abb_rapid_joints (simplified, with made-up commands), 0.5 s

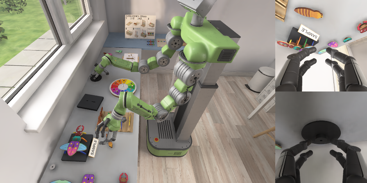R joints 0 22 28 60 146 84 80, 751 -236 35, 62 -16 -77, 25 97 0, 49, tips 18 -32 147, 18 33 146, -18 33 147, -18 -33 147. L joints 27 2 38 102 126 130 50, 529 457 155, 50 40 -77, -61 79 0, 25, tips 18 21 146, 18 -21 147, -18 -20 147, -18 20 147. Torso joints 575. Base. Camera 355 803 840, -1 -72 -70, -100 0 2
T_ROB_R: MoveAbsJ [-0.2,21.8,27.5,60.0,146.0,83.6,80.4], v10, fine, tool0;
T_ROB_R: g_MoveTo 49.0;
T_ROB_R: Set_thumb [18.3,-32.4,146.7];
T_ROB_R: Set_index [18.4,32.6,146.4];
T_ROB_R: Set_middle [-18.4,32.6,146.6];
T_ROB_R: Set_ring [-18.4,-32.6,146.6];
T_ROB_L: MoveAbsJ [26.5,2.5,37.8,102.4,125.7,129.6,50.3], v10, fine, tool0;
T_ROB_L: g_MoveTo 25.4;
T_ROB_L: Set_thumb [18.3,20.6,146.4];
T_ROB_L: Set_index [18.4,-20.8,146.8];
T_ROB_L: Set_middle [-18.4,-20.2,146.7];
T_ROB_L: Set_ring [-18.4,20.0,146.7];
Set_torso [575.1];
Set_base [0.0,0.0,0.0];

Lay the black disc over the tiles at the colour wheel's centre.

T_ROB_R: MoveAbsJ [-0.2,21.7,26.7,59.7,146.5,82.1,81.2], v20, fine, tool0;
T_ROB_R: g_MoveTo 17.1;
T_ROB_R: Set_thumb [18.3,-14.1,143.3];
T_ROB_R: Set_index [18.4,10.3,141.4];
T_ROB_R: Set_middle [-18.4,9.7,141.7];
T_ROB_R: Set_ring [-18.4,-9.7,141.7];
T_ROB_L: MoveAbsJ [26.5,2.5,37.7,102.3,125.7,129.5,50.3], v10, fine, tool0;
T_ROB_L: g_MoveTo 25.6;
T_ROB_L: Set_thumb [18.3,20.8,146.4];
T_ROB_L: Set_index [18.4,-21.1,146.9];
T_ROB_L: Set_middle [-18.4,-20.6,146.9];
T_ROB_L: Set_ring [-18.4,20.3,146.8];
Set_base [-0.1,0.2,0.0];
